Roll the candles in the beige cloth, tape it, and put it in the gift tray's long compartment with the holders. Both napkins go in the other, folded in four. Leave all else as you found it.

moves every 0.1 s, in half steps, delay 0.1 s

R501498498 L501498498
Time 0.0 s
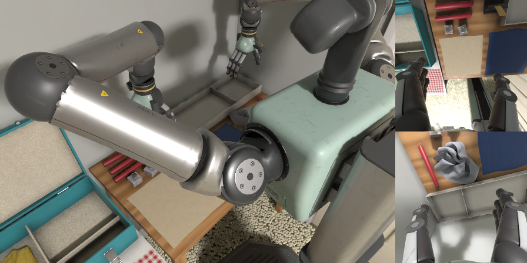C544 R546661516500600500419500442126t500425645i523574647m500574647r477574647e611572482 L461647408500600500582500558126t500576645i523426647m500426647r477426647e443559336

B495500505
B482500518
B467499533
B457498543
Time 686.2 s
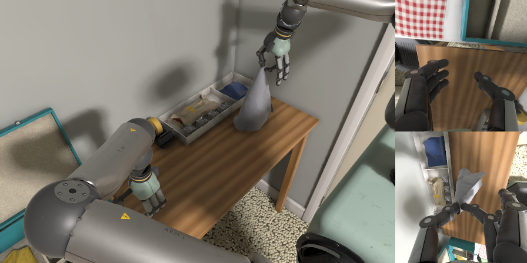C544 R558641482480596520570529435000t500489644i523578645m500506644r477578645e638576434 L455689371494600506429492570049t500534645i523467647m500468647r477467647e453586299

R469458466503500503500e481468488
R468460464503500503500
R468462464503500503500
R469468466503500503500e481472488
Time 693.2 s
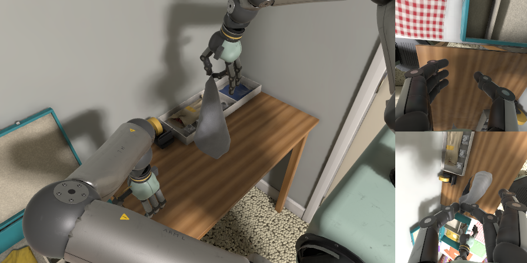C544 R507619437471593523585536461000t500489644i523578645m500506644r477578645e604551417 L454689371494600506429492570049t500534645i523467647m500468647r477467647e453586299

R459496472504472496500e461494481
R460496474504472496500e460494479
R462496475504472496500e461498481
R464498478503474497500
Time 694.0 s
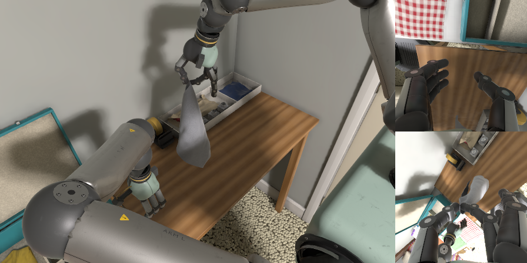C544 R490618427469594517595532497000t500489644i523578645m500506644r477578645e589549410 L454689371494600506429492570049t500534645i523467647m500468647r477467647e453586299

R464502478506476497500
R463502477506476497500
R460502477504474499500
R460502477504474499500
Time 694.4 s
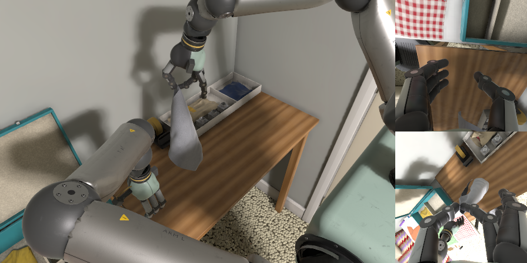C544 R480619421468594515594529518000t500489644i523578645m500506644r477578645e582550406 L454689371494600506429492570049t500534645i523467647m500468647r477467647e453586299

R462504478506476500500
R464504478506476500500
R464504478506476500500
R466504480506478500500
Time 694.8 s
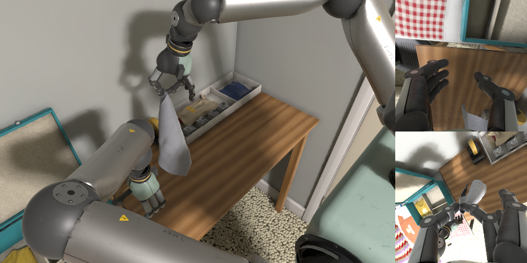C544 R473620417466593512590528534000t500489644i523578645m500506644r477578645e575551402 L454689371494600506429492570049t500534645i523467647m500468647r477467647e453586299

R467504481504480502500
R471502483503482500500
R475502485503484500500
R481502488503486500500
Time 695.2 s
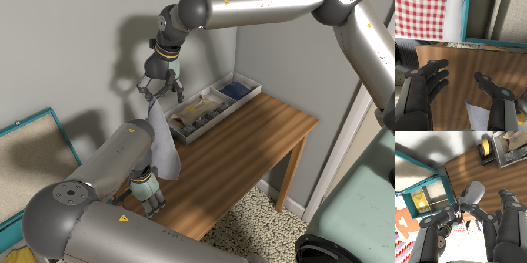C544 R464621413465593509583526550000t500489644i523578645m500506644r477578645e568553398 L454689371494600506429492570049t500534645i523467647m500468647r477467647e453586299

R486502491503488500500
R490500492501492501500
R496498496501496501500
hold
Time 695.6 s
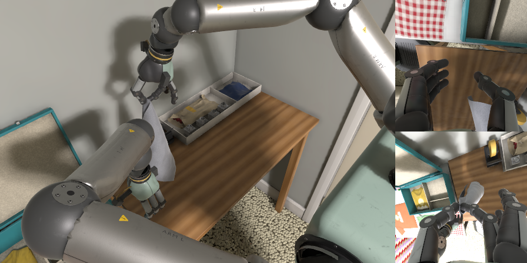C544 R460622411464593508579525556000t500489644i523578645m500506644r477578645e565554396 L454689371494600506429492570049t500534645i523467647m500468647r477467647e453586299

R504498499500498500500
hold
R503500500
hold
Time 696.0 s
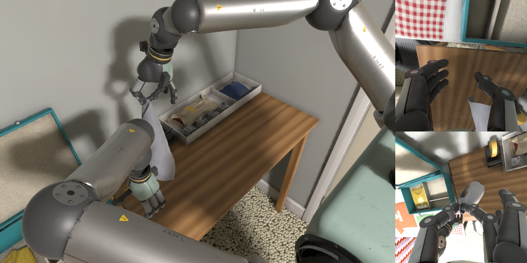C544 R460622410464593508578525557000t500489644i523578645m500506644r477578645e565555396 L454689371494600506429492570049t500534645i523467647m500468647r477467647e453586299

hold
hold
hold
hold
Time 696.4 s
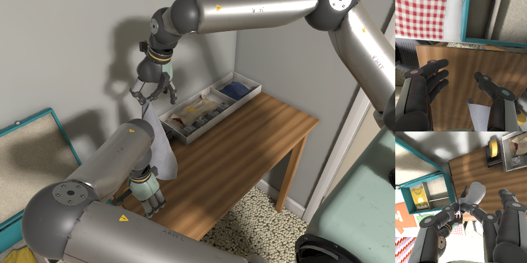C544 R460622410464593508578525557000t500489644i523578645m500506644r477578645e565555396 L454689371494600506429492570049t500534645i523467647m500468647r477467647e453586299

hold
hold
hold
hold
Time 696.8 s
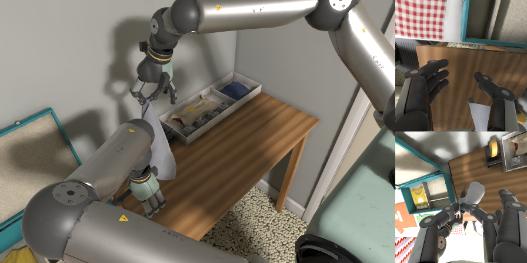C544 R460622410464593508578525557000t500489644i523578645m500506644r477578645e565555396 L454689371494600506429492570049t500534645i523467647m500468647r477467647e453586299

hold
hold
hold
hold
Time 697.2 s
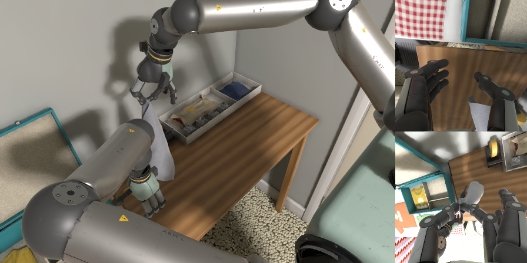C544 R460622410464593508578525557000t500489644i523578645m500506644r477578645e565555396 L454689371494600506429492570049t500534645i523467647m500468647r477467647e453586299

R506500500
R507504499501498499500
R510510499503494500500
R510516499503492500500
R513520499503492500500
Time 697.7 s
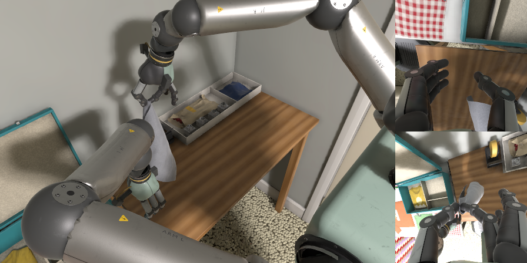C544 R461624410464593508576524560000t500489644i523578645m500506644r477578645e565555396 L454689371494600506429492570049t500534645i523467647m500468647r477467647e453586299

R516524499503492500500
R516524499501494499500
R517524501501494499500
R518524500
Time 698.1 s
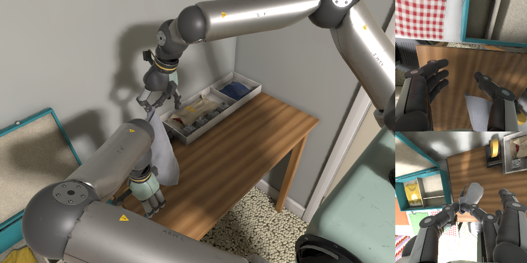C544 R463629410465593508573522564000t500489644i523578645m500506644r477578645e567555399 L454689371494600506429492570049t500534645i523467647m500468647r477467647e453586299

R520524498
R526524499
R530526497
R534528499500500503500
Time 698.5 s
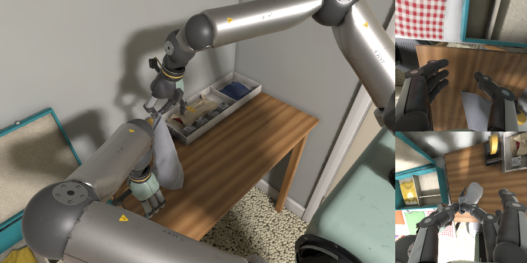C544 R467635410465593508573522565000t500489644i523578645m500506644r477578645e570556403 L454689371494600506429492570049t500534645i523467647m500468647r477467647e453586299

R537530499
R541530501499500501500e526502525
R543530499e526502525
R541528498497500503500e526506525
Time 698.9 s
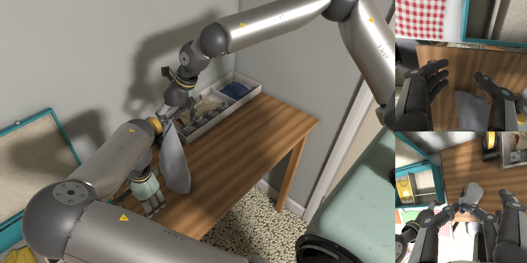C544 R475642410463593508572523565000t500489644i523578645m500506644r477578645e576556409 L454689371494600506429492570049t500534645i523467647m500468647r477467647e453586299

R538530498
R537528499
R536526498497500500500
R536528498497502500500
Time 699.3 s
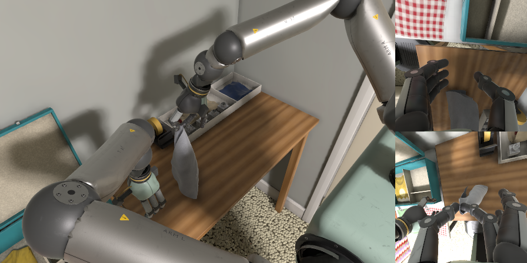C544 R483648410462592506572525565000t500489644i523578645m500506644r477578645e582557414 L454689371494600506429492570049t500534645i523467647m500468647r477467647e453586299

R537530499
R537530499499504501500
R538530498497506500500
R537530499497506500500
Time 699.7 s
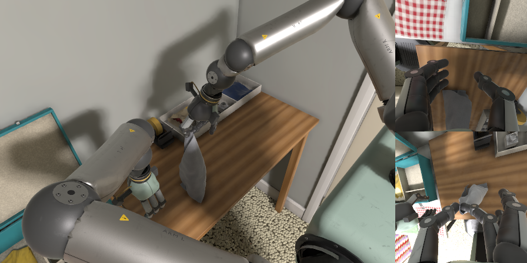C544 R489654410462592506573526563000t500489644i523578645m500506644r477578645e587559418 L454689371494600506429492570049t500534645i523467647m500468647r477467647e453586299

R536530498497506500500
R533526498497506500500
R528522499499506501500
R523518498
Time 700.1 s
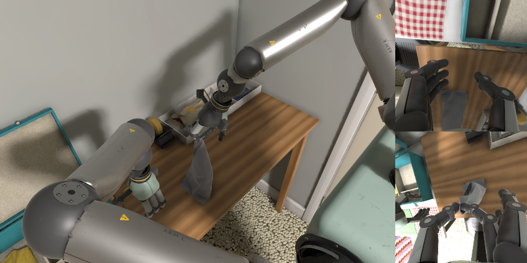C544 R497662410462592506576528558000t500489644i523578645m500506644r477578645e590561422 L454689371494600506429492570049t500534645i523467647m500468647r477467647e453586299

R517512498499502499500
R511508498499502499500
R507502499500502500500
hold
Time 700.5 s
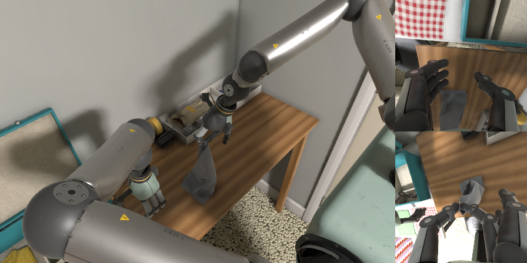C544 R500664410462592506577528557000t500489644i523578645m500506644r477578645e592562424 L454689371494600506429492570049t500534645i523467647m500468647r477467647e453586299

hold
R501498499
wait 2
R506502500
R511508501499502501500
R518514502496504501500e512520519
